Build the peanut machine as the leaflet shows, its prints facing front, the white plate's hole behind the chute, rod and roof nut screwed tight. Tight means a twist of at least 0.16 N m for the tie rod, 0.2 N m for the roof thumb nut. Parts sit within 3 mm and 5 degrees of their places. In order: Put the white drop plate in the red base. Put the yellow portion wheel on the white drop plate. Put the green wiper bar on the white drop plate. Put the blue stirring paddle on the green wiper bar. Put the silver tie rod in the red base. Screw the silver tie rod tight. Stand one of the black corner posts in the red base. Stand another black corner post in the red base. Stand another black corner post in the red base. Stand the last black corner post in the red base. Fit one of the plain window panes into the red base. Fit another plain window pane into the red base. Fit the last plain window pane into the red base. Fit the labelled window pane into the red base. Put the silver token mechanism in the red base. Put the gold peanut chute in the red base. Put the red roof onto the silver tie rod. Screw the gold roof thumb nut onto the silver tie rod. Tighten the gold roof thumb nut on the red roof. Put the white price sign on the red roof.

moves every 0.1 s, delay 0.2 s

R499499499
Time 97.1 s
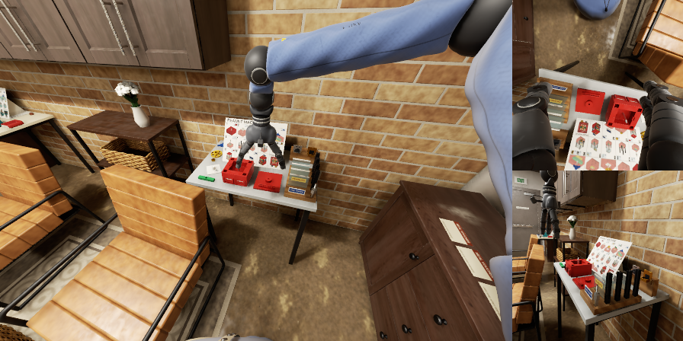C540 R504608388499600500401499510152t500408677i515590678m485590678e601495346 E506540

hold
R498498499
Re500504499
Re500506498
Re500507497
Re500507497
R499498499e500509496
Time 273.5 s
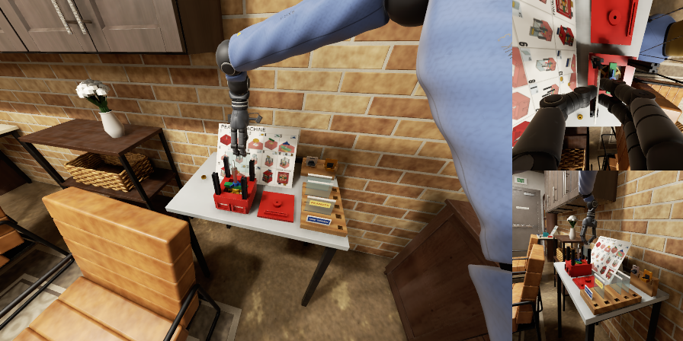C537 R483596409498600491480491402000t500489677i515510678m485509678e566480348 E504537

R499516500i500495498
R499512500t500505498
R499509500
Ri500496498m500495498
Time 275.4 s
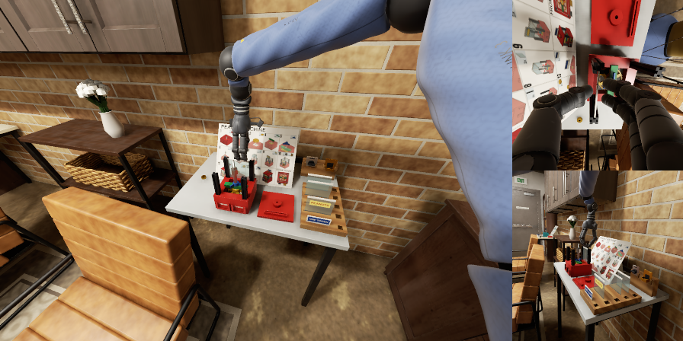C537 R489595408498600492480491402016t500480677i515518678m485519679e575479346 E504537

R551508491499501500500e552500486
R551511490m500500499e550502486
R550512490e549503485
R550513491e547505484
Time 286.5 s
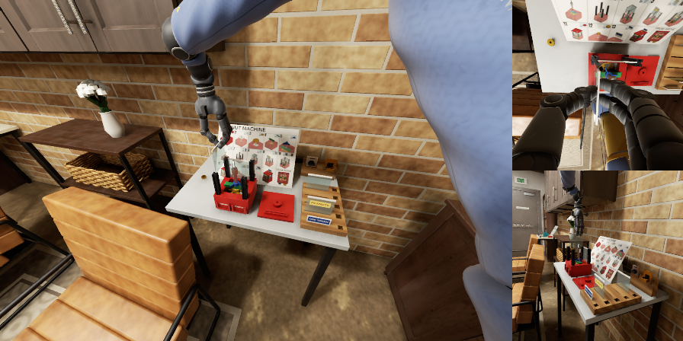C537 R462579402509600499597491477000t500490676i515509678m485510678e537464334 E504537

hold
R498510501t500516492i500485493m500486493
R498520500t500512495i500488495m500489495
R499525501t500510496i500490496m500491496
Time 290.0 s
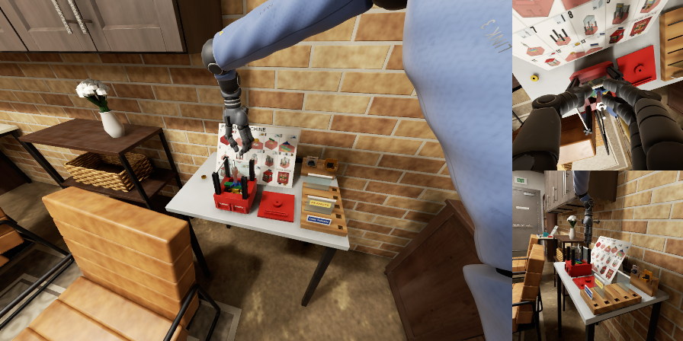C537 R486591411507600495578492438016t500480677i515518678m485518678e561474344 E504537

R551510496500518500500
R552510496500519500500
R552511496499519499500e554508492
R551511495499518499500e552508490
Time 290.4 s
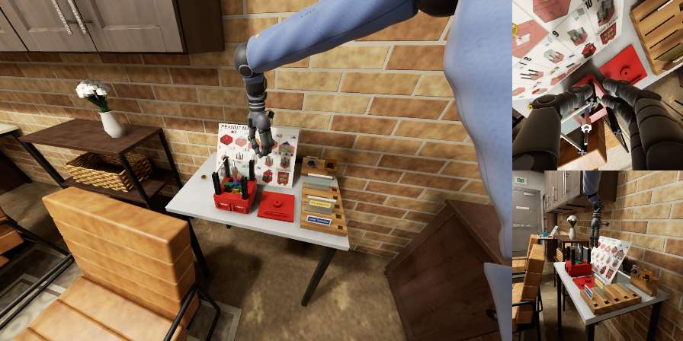C537 R509596410505600493557492418016t500480677i515518678m485518678e583478344 E504537

R551511494500518500500e554510488
R552512495500519500500e554511486
R552511495500519499500
R551511496500519499500
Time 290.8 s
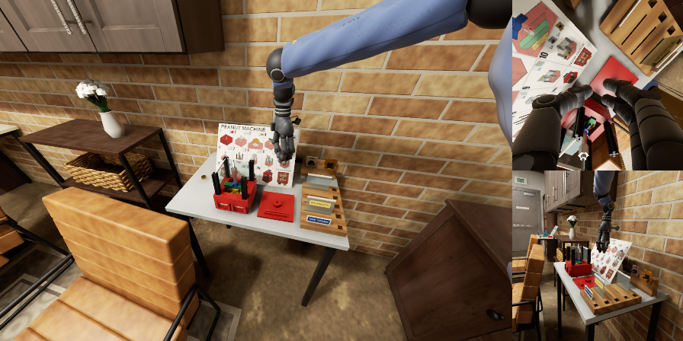C537 R532601408502600492531492405016t500480677i515518678m485518678e604482339 E504537

R550511496500519500500
R549511496500518500500e545513481
R547511496499517499500
R541510497499515499500
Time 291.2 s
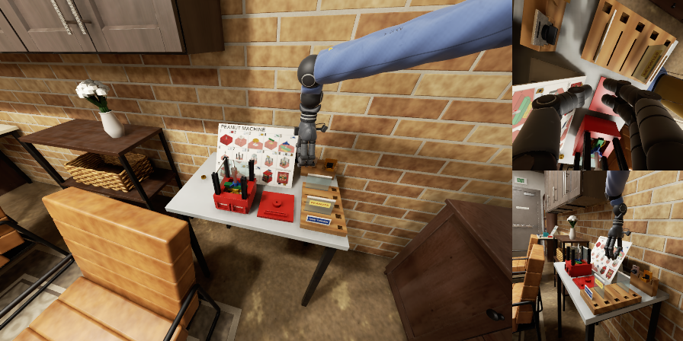C537 R555606407499600492502492400016t500480677i515518678m485518678e623488333 E504537

R535508497500513500500
R527506497500510500500
R518505498500506499500
R508503500500503499500
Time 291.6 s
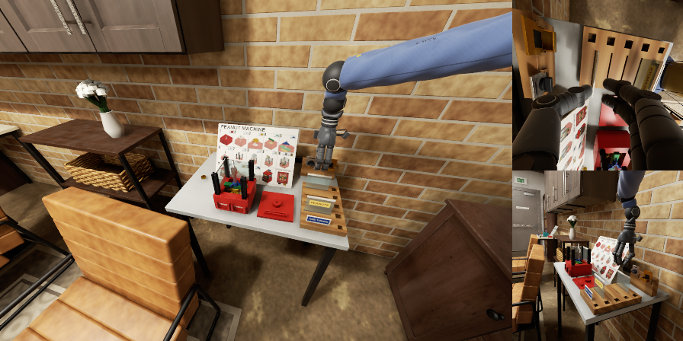C537 R574610405497600492479491403016t500480677i515518678m485518678e635492328 E504537

hold
hold
hold
hold
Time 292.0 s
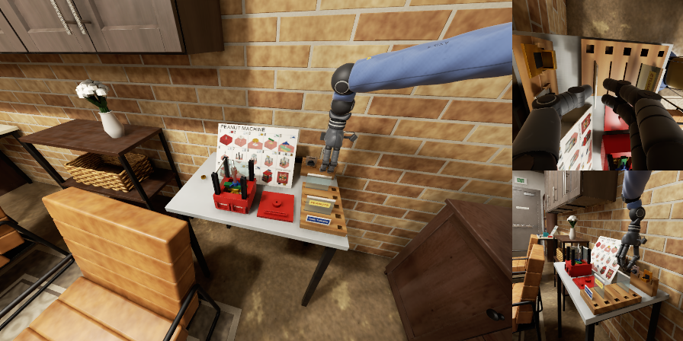C537 R576611405498600492476491403016t500480677i515518678m485518678e636493327 E504537

hold
hold
R499499500
R499499499
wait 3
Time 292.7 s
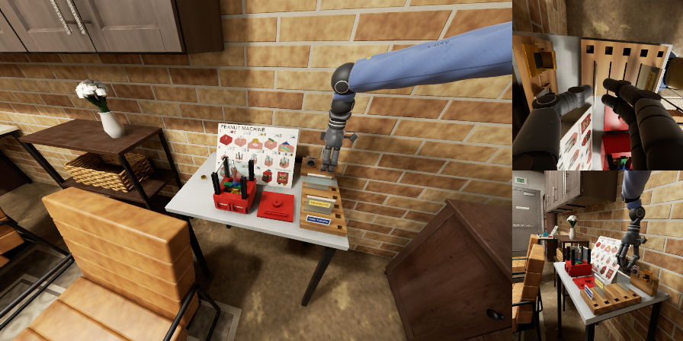C537 R577610405498600492476491403016t500480677i515518678m485518678e637493327 E504537

R499509500e506504498
R499519500e507509500
R500522500
R500519500
R499516500
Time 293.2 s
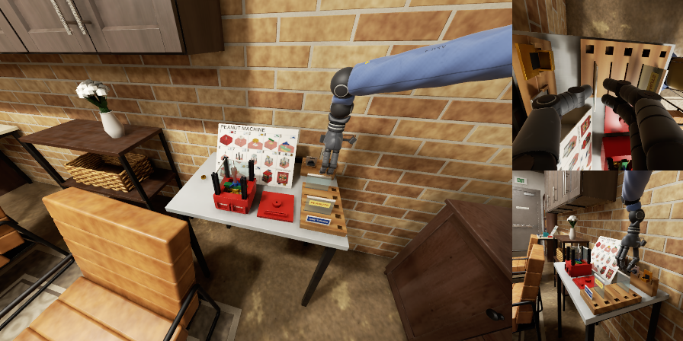C537 R577616405498600491476491403016t500480677i515518678m485518678e637496328 E504537

R498513499
R498507499
R499502500
hold
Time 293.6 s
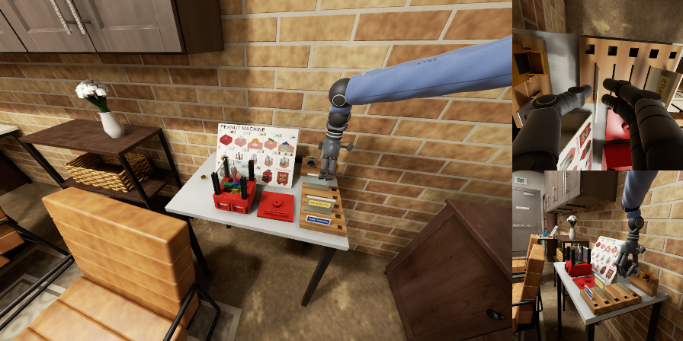C537 R577623405498600491476491403016t500480677i515518678m485518678e637499330 E504537

hold
Rt500505500i500496500m500497501
Rt500506500i500495500m500496501
Rt500506500i500495500m500495500
Rt500506500i500495500m500494500
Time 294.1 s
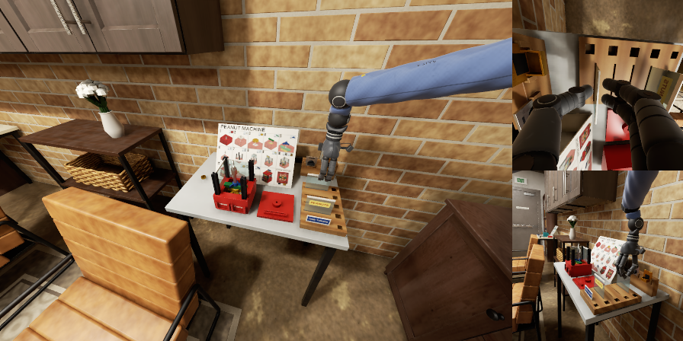C537 R577623405498600492476491403008t500484677i515515678m485515679e637499330 E504537

Rt500506500i500495500m500494500
Rt500505500i500495500m500495500
Rt500504498i500497499m500497499
Rt500512494i500491496m500491496
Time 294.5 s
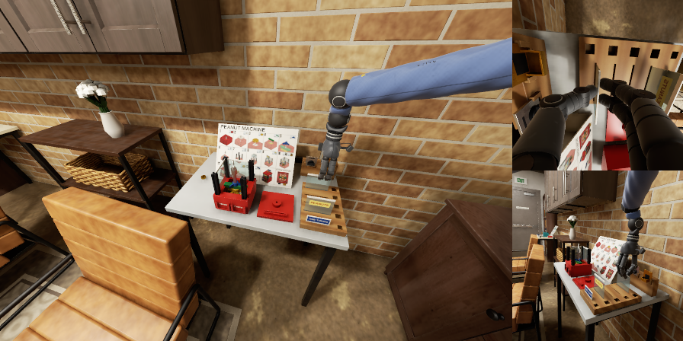C537 R577623405498600492476491403000t500489677i515511679m485511679e637499330 E504537

Rt500519490i500486493m500486493
Rt500521489i500484492m500484492
Rt500521489i500484492m500483492
R499498500i500484493
R499489500
R498480500
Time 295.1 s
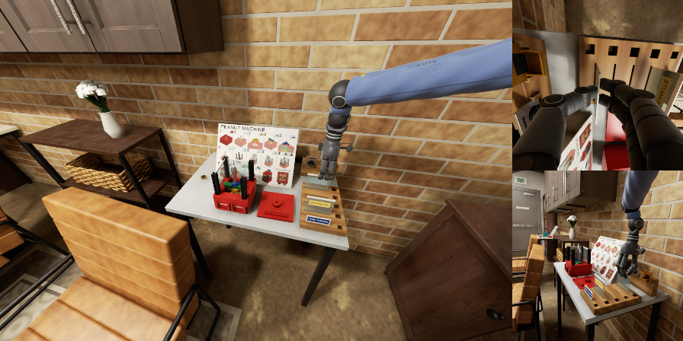C537 R577623405498600492476491403000t500490676i515510678m485510678e637499330 E504537

R492476498500503500500e503489491
R485477497500507500500e501490493
R476479495500512500500e500494496
R469480494500516500500e499496498
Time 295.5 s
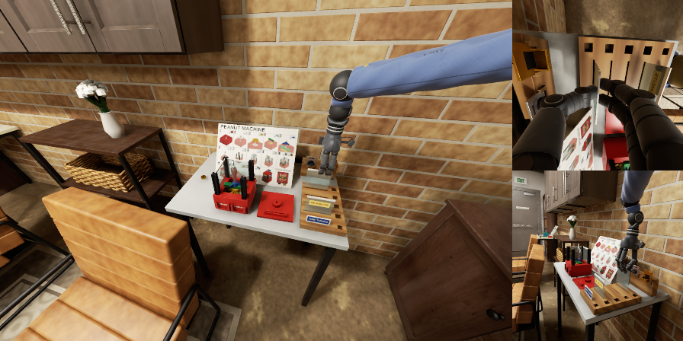C537 R572612404497600492469492405000t500490676i515510678m485510678e636494328 E504537

R465480494500517500500
R464481493499518500500
R465481493499518500500
R465480494500518500500
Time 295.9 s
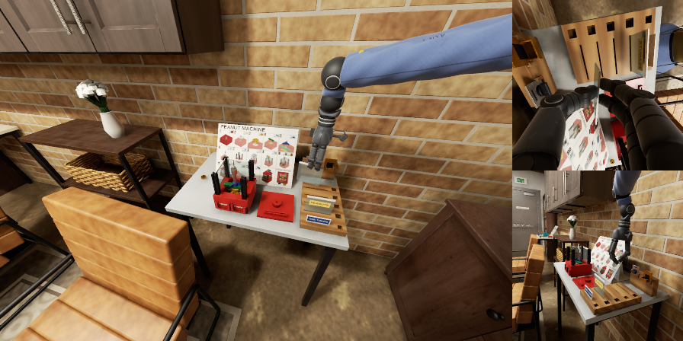C537 R559604401495600493448492415000t500490676i515510678m485510678e633492329 E504537

R465480493500518500500e492489499
R464481493499518500500e487479496
R464480493499518500500e488482496
R465480494500518500500e493491498
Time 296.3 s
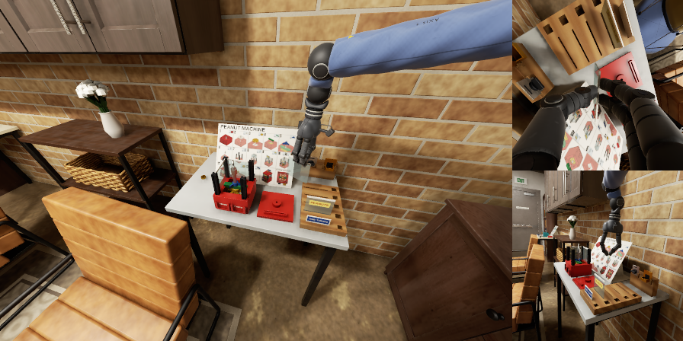C537 R544596398494600494426492433000t500490676i515510678m485510678e625486330 E504537

R466481494500518500500e495496500
R466481494500518501500e494496501
R465481494500518501500e491491499
R464481494500517500500e485482495
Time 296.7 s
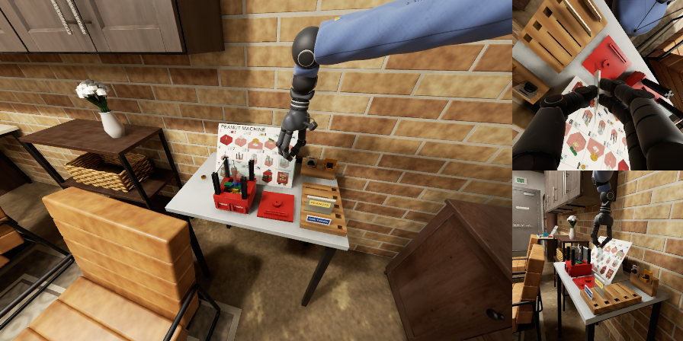C537 R529587395492600497411492456000t500490676i515510678m485510678e618481332 E504537

R463481493499517500500e484484496
R463482493499518500500e488491500
R464484495500518500500e490496502
R464485496500518500500e489497503
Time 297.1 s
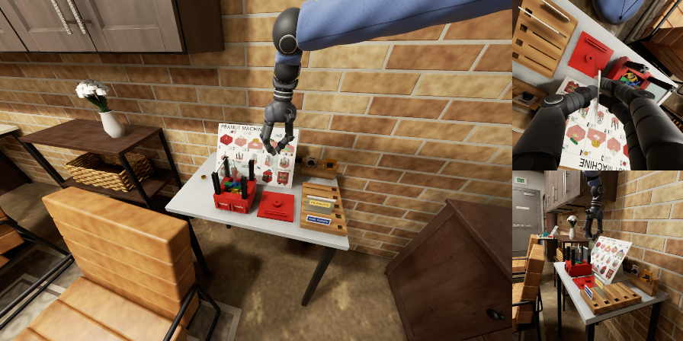C537 R514578392492600498402492482000t500490676i515510678m485510678e608474332 E504537

R463486495500518501500e487497504
R462487495500518501500e485495503
R464491495500516500500e482488498
R469495496500513500500e483488496
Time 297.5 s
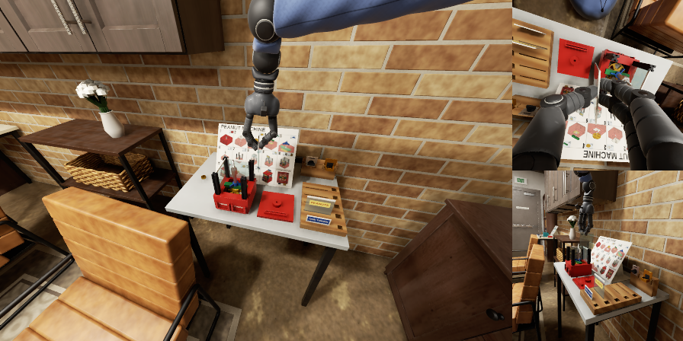C537 R496572389491600501401491513000t500490676i515510678m485510678e597472335 E504537

R482504498500508500500e496498499
R494512501e508506502
R500510502e512506501
R500505501e511503499
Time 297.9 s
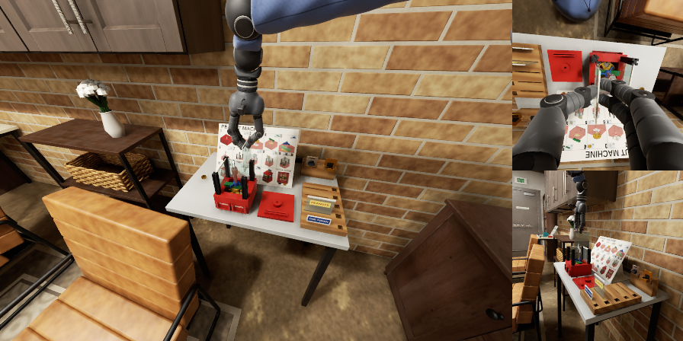C537 R490573388492600502403492523000t500490676i515510678m485510678e590469336 E504537

hold
hold
hold
hold
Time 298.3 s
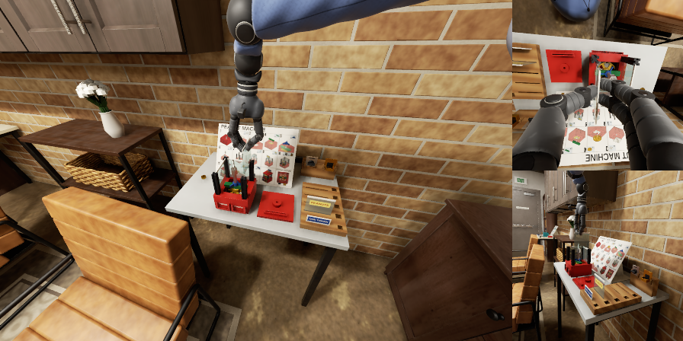C537 R490574388492600502403492522000t500490676i515510678m485510678e591470336 E504537

hold
hold
hold
R499501501
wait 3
R499502501500500501500
R499503500
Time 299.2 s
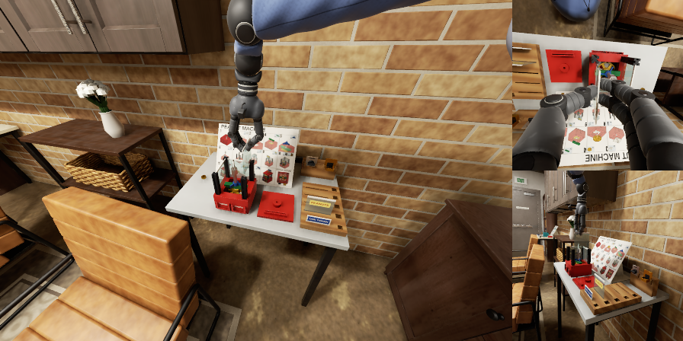C537 R490574388492600502403492522000t500490676i515510678m485510678e591470336 E504537

R499503500
R499503500500500501500
R499503500
R499502501
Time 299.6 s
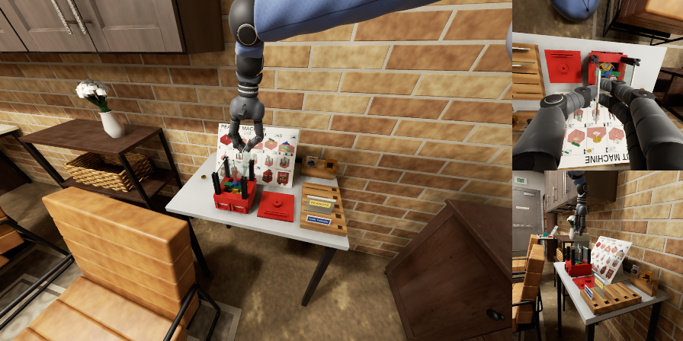C537 R490576387490599502403490522000t500490676i515510678m485510678e592471336 E504537

hold
hold
hold
hold
R499501500
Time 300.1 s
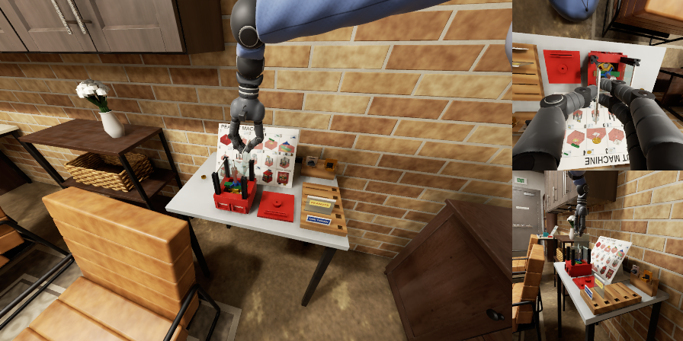C537 R490576387490599502403490522000t500490676i515510678m485510678e593472337 E504537

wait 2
R499500501
hold
R499502502
R499503502
R499504502
R499505501
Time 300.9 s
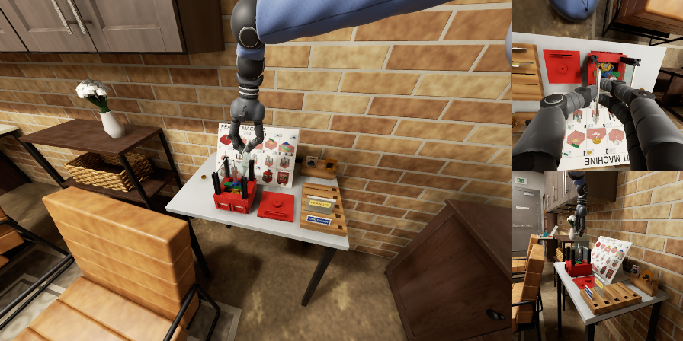C537 R490577388490599502403490522000t500490676i515510678m485510678e593472337 E504537

R499505501
R499504501
R499503501
hold
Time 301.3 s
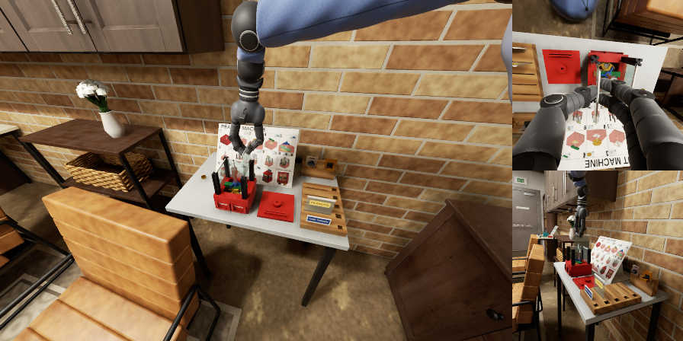C537 R490578388490599502403490522000t500490676i515510678m485510678e593473338 E504537

hold
hold
R499510500t500516493i500487494m500487494
R499519500t500512495i500489496m500489496
R499524501t500510495i500491496m500491496e507510505
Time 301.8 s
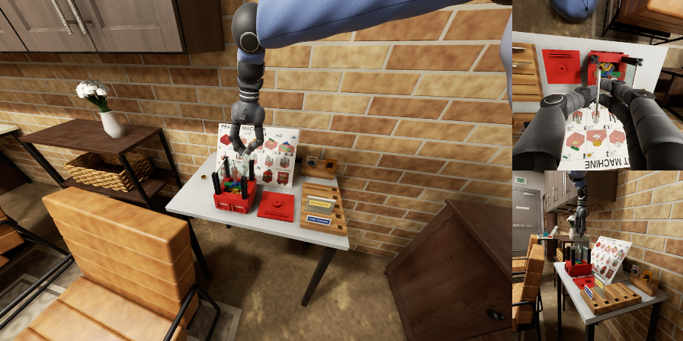C537 R490580388490599502403490522000t500490676i515510678m485510678e593474339 E504537

R499524501t500509496i500493497m500492497
R499524501t500508497m500493497
R499524500500499500500t500507497i500494497m500494497
R499523501i500494498
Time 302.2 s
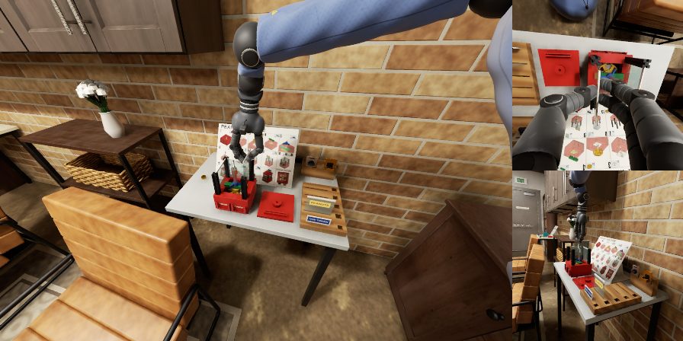C537 R490589388490599502403490522000t500489677i515510678m485510678e593479342 E504537

R499523501t500506498i500495498m500495498
R499520501e507509503
R499516500
R499512500
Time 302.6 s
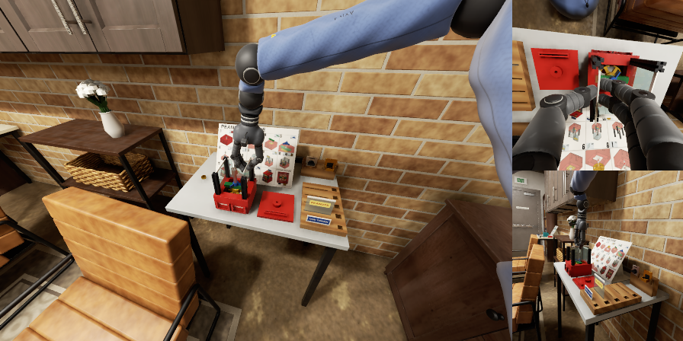C537 R490599388490599501403490521000t500489677i515510678m485510678e593484345 E504537

R499509500i500495498m500495498
R499505500t500505498
hold
hold
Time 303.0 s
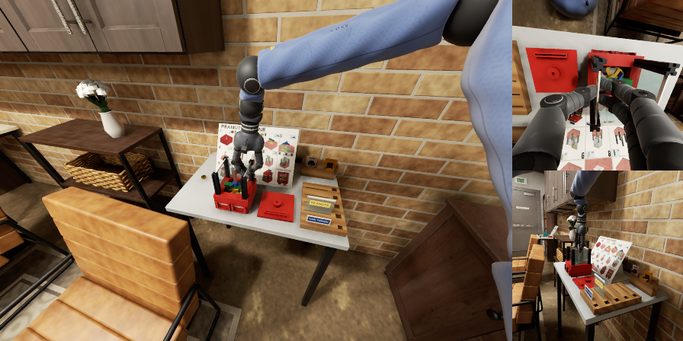C537 R490604388490599502403490521000t500489677i515510678m485510678e593486347 E504537

Rt500503499i500498499m500498499
Rt500500501i500500501m500500501
Rt500498500i500501500m500501500
Rt500497500i500503500m500503500
Rt500496499i500504499m500504499
R499498501t500492500i500507500m500507500
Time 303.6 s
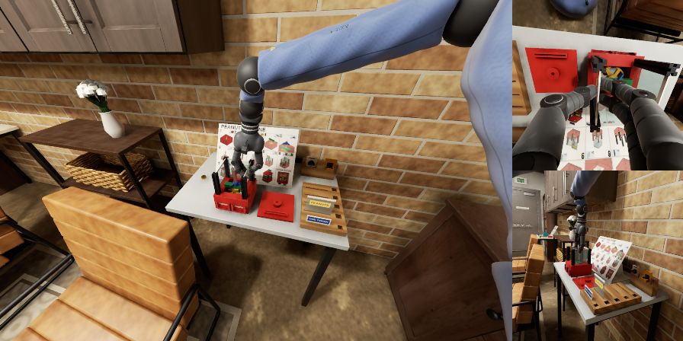C537 R490604388490599502403490521001t500488677i515512679m485512679e593487347 E504537

R499488501i500505500m500505500
R500477500500499500500t500496500
R506476498500493500500
R513482497500487499500e518485484
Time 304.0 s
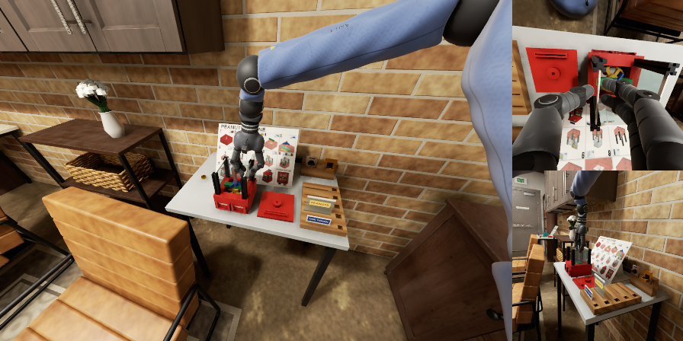C537 R490601388490599502403490521015t500480677i515518678m485518678e593484345 E504537

R520489496500484499500e521486483
R523494495499483500500e525491484
R525498494499482500500
R527501493500482500500
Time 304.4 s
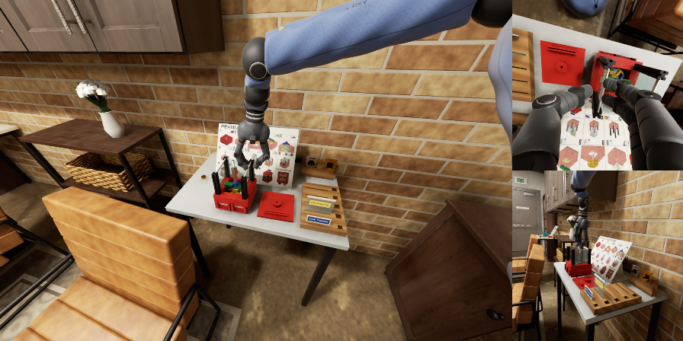C537 R497593386490600500400490502016t500480677i515518678m485518678e600478339 E504537

R529504493500482499500
R530505493500482499500
R531507493500482499500e529498484
R533509492500482500500e529499483
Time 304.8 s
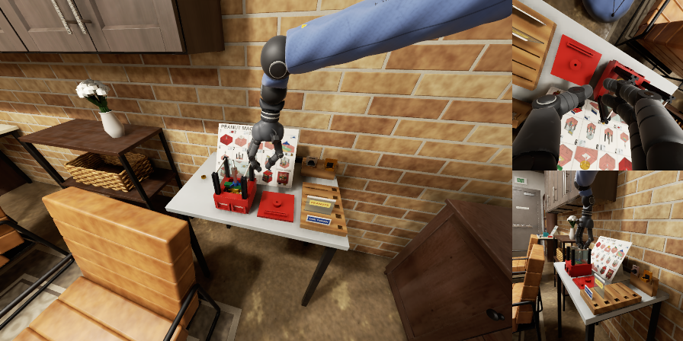C537 R511594383491600497405490471016t500480677i515518678m485518678e609477334 E504537

R533510492499482500500e530500483
R533509492499482500500
R533509492500482499500
R533510492500482499500
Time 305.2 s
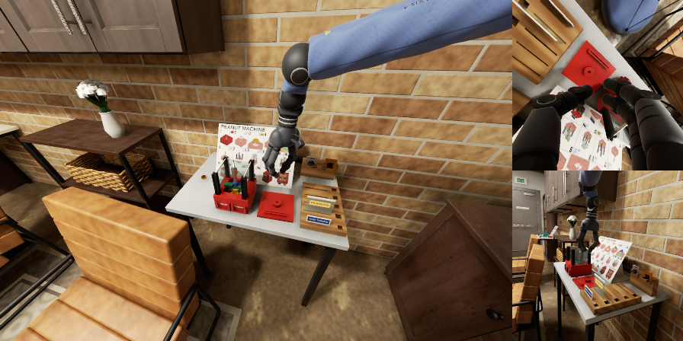C537 R526598379491599495417490446016t500480677i515518678m485518678e620477328 E504537

R532510491500482499500e527502482
R533510492500483500500e526501480
R533510492500483500500e529507482
R533510491500482499500e534519486
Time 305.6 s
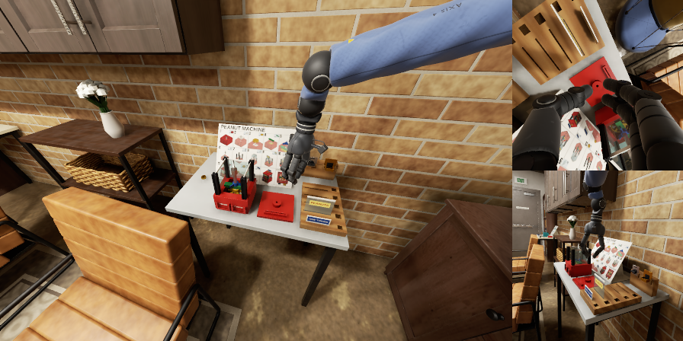C537 R542603375493600493435491425016t500480677i515518678m485518678e629477321 E504537

R533510492500482499500e533519486
R533510492500482499500e528511483
R531509492500483499500e524506481
R527508493500485500500e527514483
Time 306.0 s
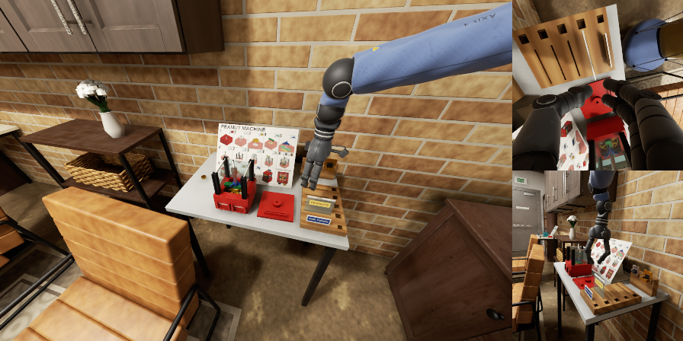C537 R555606372495600492455491411016t500480677i515518678m485518678e640483316 E504537

R522507495500488500500e528521488
R517506496499491499500e521517491
R508503499
R500501500500499499500
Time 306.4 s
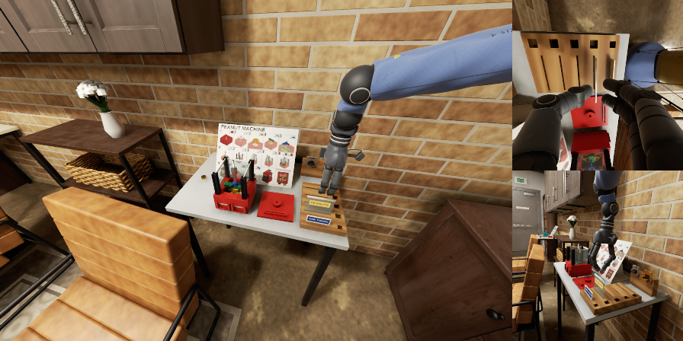C537 R567610369496600492475491404016t500480677i515518678m485518678e648489312 E504537

hold
hold
hold
R499510501
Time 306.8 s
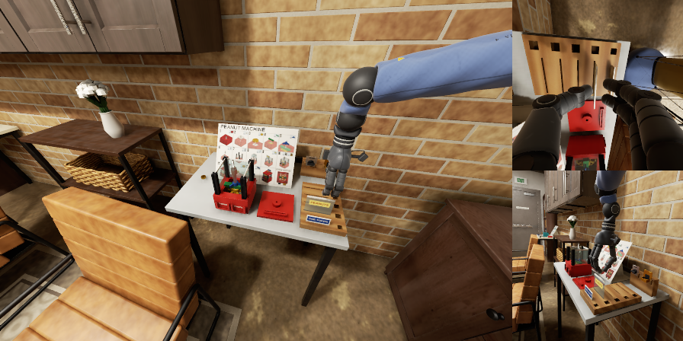C537 R568610369497600492477491403016t500480677i515518678m485518678e648488312 E504537

R499520501
R498523501
R498520501501500500500
R499517500
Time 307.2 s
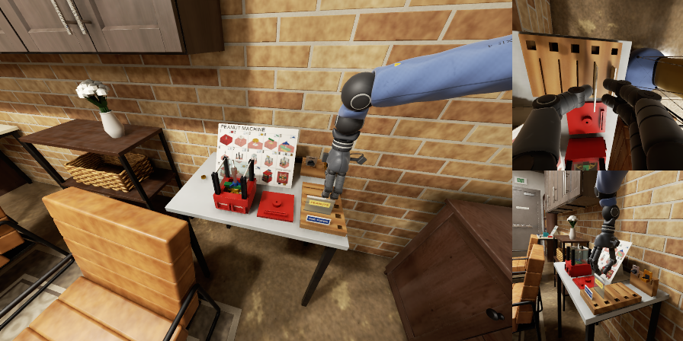C537 R568617369498600491477491403016t500480677i515518678m485518678e648492315 E504537

R499513500e509508497
R499507501e507504496
hold
hold
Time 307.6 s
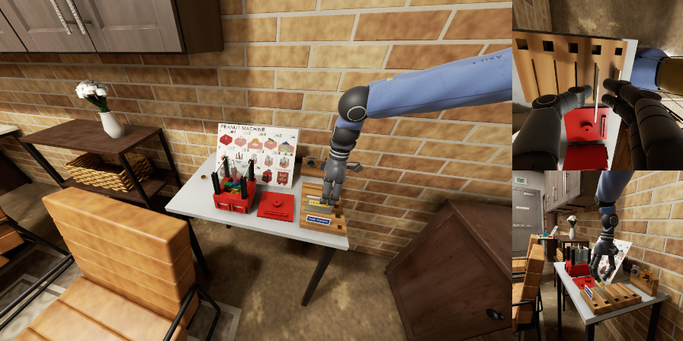C537 R568623369498600492477492403016t500480677i515518678m485518678e649495317 E504537

Rt500505500i500495500m500496500
Rt500506500m500495500
Rt500506500i500495500m500495500
Rt500506500i500494500m500495500
Rt500506500i500495500m500495500
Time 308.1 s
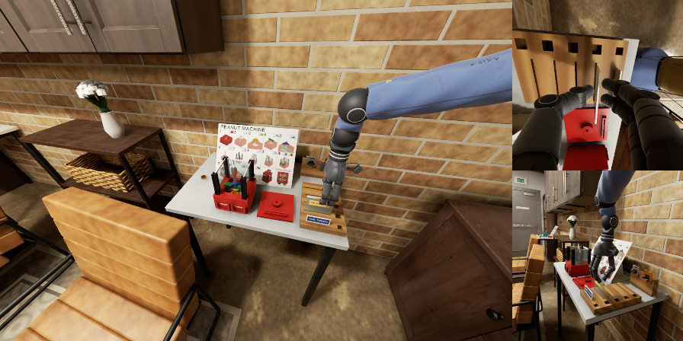C537 R568623369498600492477492403007t500485677i515514678m485515678e649495317 E504537

Rt500505500i500494500m500495500
Rt500504498i500496498m500497498
Rt500512494i500491496m500491496
Rt500519489i500485492m500486493
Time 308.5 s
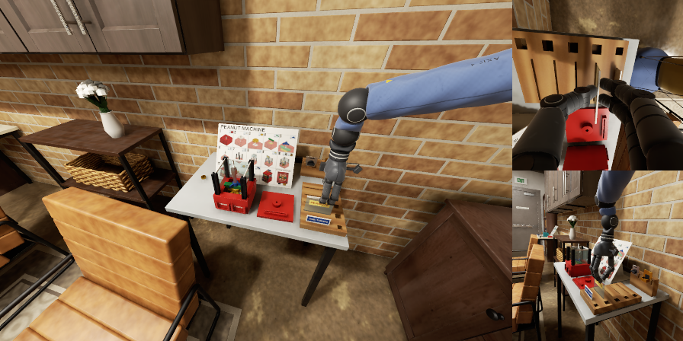C537 R568622369498600492477492403000t500489678i515511679m485511679e649495317 E504537

Rt500521489i500484492m500484493
Ri500483492
R499499501m500484493
R499490501
R497480500
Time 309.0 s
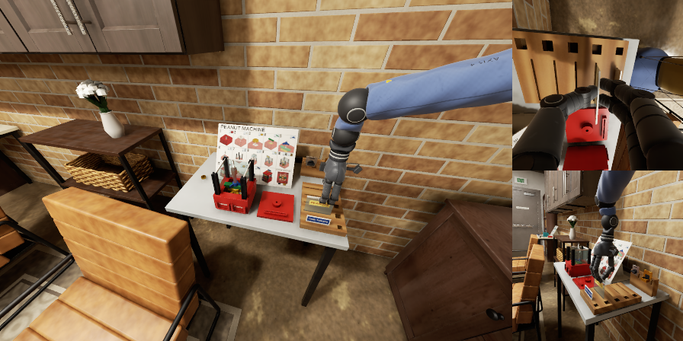C537 R568623369498600492477492403000t500490676i515510678m485510678e649495317 E504537

R491476499
R483476499
R471477498e489485500
R460476498e482483505
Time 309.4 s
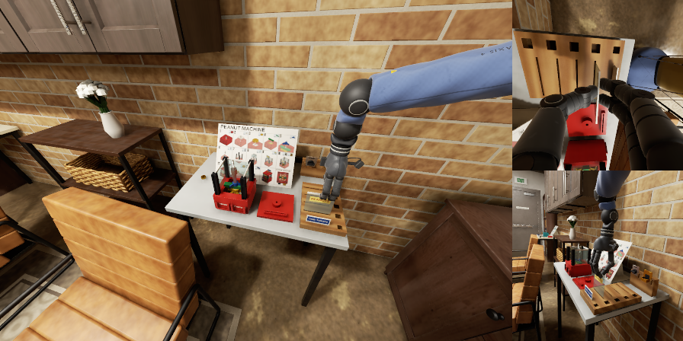C537 R564613368498600493477492403000t500490676i515510678m485510678e647490315 E504537

R454474497e479484508
R453474496e479485508
R453474497e478484507
R453475498e477485506
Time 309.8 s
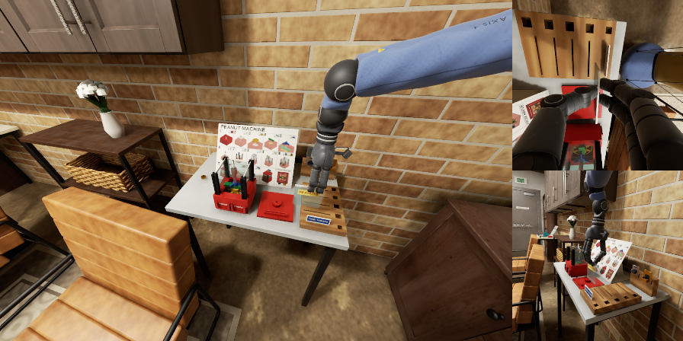C537 R548603366498600493477492403000t500490676i515510678m485510678e634481320 E504537

R453475499e476486506
R452474499e475486506
R452475500e474487506
R452476503e472488506
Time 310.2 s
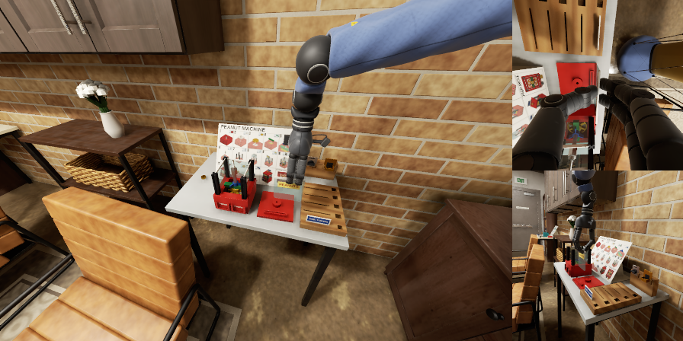C537 R528591365498600492477492403000t500490676i515510678m485510678e619473325 E504537

R451477505500499501500e471488506
R451477508e469489506
R452479512e467491506
R452481515e466493507
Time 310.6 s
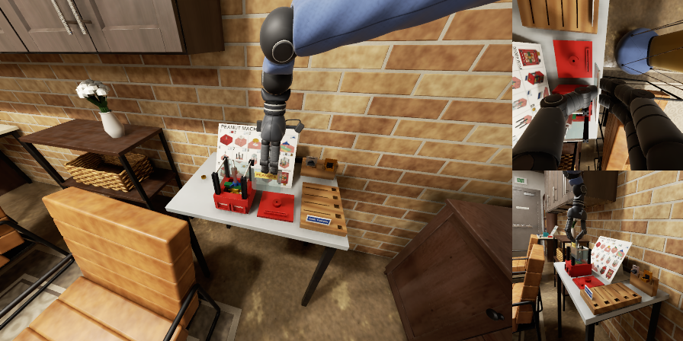C537 R506580366498600492478492403000t500490676i515510678m485510678e601467329 E504537

R454483520e465494507
R458486524500499500500
R465492524
R473498521
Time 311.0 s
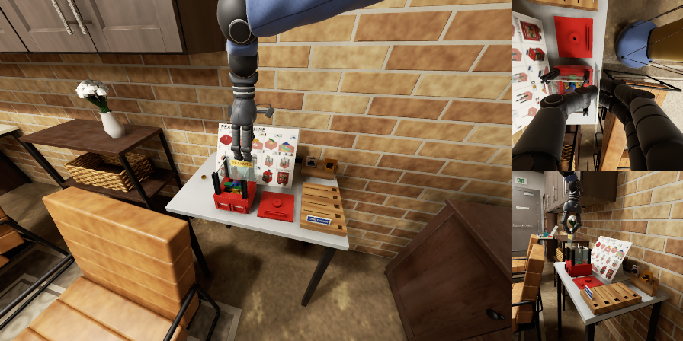C537 R486572373498600492478492403000t500490676i515510678m485510678e581463333 E504537

R485507514
R494513506
R499511502
hold
